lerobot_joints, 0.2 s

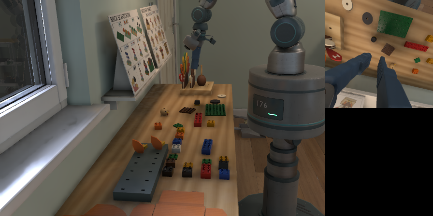R joints 71 18 131 5 22 -21, 179 -400 213, 8 -13 -99, 81 59 -1, 21. Torso joints 193. Base. Camera 1433 776 569, -63 -71 -31, -74 67 -4
{"j1.pos": 70.6, "j2.pos": 18.3, "j3.pos": 131.3, "j4.pos": 4.7, "j5.pos": 22.2, "j6.pos": -20.9, "grip.pos": 23, "t1.pos": 192.9, "forward.pos": 0.0, "left.pos": 0.0, "turn_left.pos": 0.0}

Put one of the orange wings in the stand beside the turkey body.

{"j1.pos": 62.5, "j2.pos": 18.7, "j3.pos": 132.4, "j4.pos": 2.3, "j5.pos": 20.9, "j6.pos": -10.7, "grip.pos": 17, "t1.pos": 192.8, "forward.pos": 0.1, "left.pos": 0.1, "turn_left.pos": 0.0}
